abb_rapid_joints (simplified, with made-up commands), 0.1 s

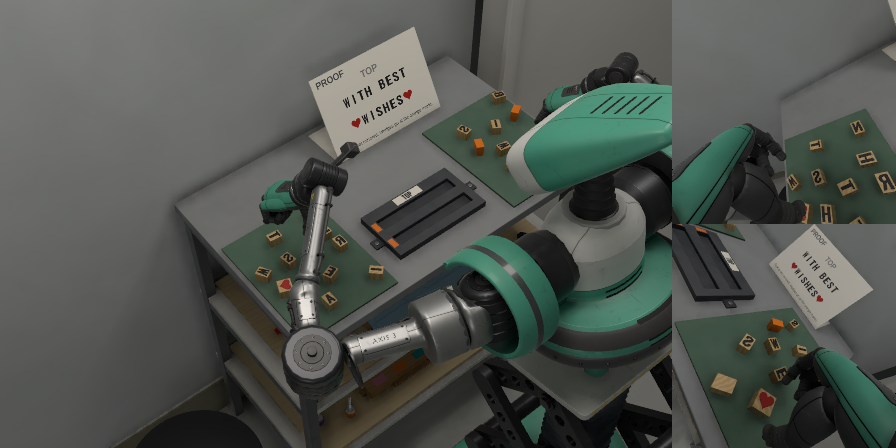R joints -11 57 31 128 75 -78 -10, 406 -337 911, -1 0 -100, 87 50 -1, 36, tips 15 11 125, 15 80 125, 6 43 75, -10 41 66, -21 39 60. L joints 81 76 -59 122 62 -86 60, 497 305 1003, -1 0 -100, -96 -29 1, 36, tips 15 -11 125, 15 -80 125, 6 -43 75, -10 -40 67, -22 -39 60. Torso joints 217. Base. Camera -522 901 2315, 55 -38 -75, -61 -79 -5
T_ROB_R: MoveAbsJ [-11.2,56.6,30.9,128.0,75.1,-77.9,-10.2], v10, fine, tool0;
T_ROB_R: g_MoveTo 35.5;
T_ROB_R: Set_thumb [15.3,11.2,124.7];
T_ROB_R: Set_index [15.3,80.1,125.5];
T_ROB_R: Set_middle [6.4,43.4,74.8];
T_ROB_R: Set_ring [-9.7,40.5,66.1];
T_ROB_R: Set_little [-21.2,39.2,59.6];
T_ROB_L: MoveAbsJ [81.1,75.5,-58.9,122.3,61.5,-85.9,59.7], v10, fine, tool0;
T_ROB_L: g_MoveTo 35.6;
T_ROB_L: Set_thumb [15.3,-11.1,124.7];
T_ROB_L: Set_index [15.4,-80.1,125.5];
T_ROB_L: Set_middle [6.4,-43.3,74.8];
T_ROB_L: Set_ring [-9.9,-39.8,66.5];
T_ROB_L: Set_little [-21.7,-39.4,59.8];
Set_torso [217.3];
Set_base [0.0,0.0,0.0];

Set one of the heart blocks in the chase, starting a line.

T_ROB_R: MoveAbsJ [-11.2,56.7,30.9,128.1,75.1,-77.9,-10.2], v10, fine, tool0;
T_ROB_R: g_MoveTo 35.8;
T_ROB_R: Set_thumb [15.3,10.2,124.7];
T_ROB_R: Set_index [15.4,79.1,125.5];
T_ROB_R: Set_middle [6.4,43.4,73.8];
T_ROB_R: Set_ring [-9.6,40.5,66.2];
T_ROB_R: Set_little [-21.0,39.3,59.6];
T_ROB_L: MoveAbsJ [75.1,77.1,-62.1,118.6,54.1,-80.5,65.0], v400, fine, tool0;
T_ROB_L: g_MoveTo 35.8;
T_ROB_L: Set_thumb [15.3,-10.2,124.7];
T_ROB_L: Set_index [15.4,-79.1,125.5];
T_ROB_L: Set_middle [6.4,-43.3,73.8];
T_ROB_L: Set_ring [-9.9,-39.8,65.5];
T_ROB_L: Set_little [-21.5,-39.4,59.7];
Set_base [0.1,-0.3,0.0];
